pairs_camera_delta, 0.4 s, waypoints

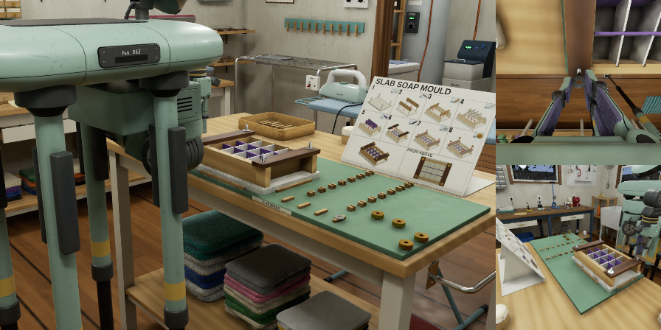R -152 -112 1559, -1 95 31, 67 24 -70, 21. Base. Camera 1354, 1 -95 -31

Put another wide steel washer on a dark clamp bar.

position x=+4 y=+2 z=+4 rotation rx=+0.1 ry=-0.1 rz=+0.1 grip=-10 | base forward=+0 left=+0 turn_left=+0.0
